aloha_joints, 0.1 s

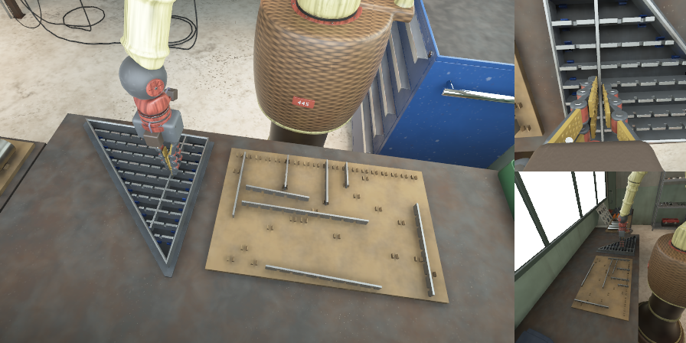R joints 34 27 48 84 -1 20 -38, 458 -289 58, -1 0 -100, 9 -100 0, 8. Torso joints 384. Camera 856 15 714, -55 -11 -83, -26 97 4
[0.592, 0.476, 0.838, 1.471, -0.022, 0.356, -0.665, 0.06, 0.384]

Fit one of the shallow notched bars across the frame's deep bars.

[0.593, 0.477, 0.838, 1.471, -0.019, 0.356, -0.669, 0.14, 0.384]
